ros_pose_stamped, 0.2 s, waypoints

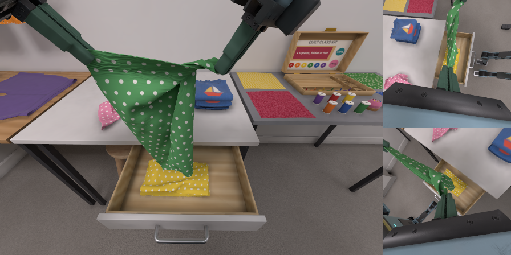R 478 -54 1117, 19 43 -88, 77 -62 -14, 2. L 479 166 1134, 20 -50 -84, -97 1 -24, 2. Base. Head 0 42. Camera 232 0 1200, 74 0 -67, 0 -100 0
right_pose: {position: {x: 0.4778, y: -0.0543, z: 1.1167}, orientation: {x: -0.881, y: -0.405, z: -0.182, w: 0.163}}
right_gripper: {position: 0.0023}
left_pose: {position: {x: 0.4790, y: 0.1658, z: 1.1338}, orientation: {x: 0.653, y: -0.705, z: 0.261, w: 0.099}}
left_gripper: {position: 0.0019}
base: {forward: 0.0000, left: 0.0000, turn_left: 0.000}
head: {pan: 0.000, tilt: 0.733}

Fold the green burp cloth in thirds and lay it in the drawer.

right_pose: {position: {x: 0.4825, y: -0.0536, z: 1.1170}, orientation: {x: -0.906, y: -0.336, z: -0.176, w: 0.190}}
right_gripper: {position: 0.0014}
left_pose: {position: {x: 0.4840, y: 0.1657, z: 1.1336}, orientation: {x: 0.653, y: -0.704, z: 0.260, w: 0.099}}
left_gripper: {position: 0.0000}
base: {forward: 0.0002, left: 0.0000, turn_left: 0.000}
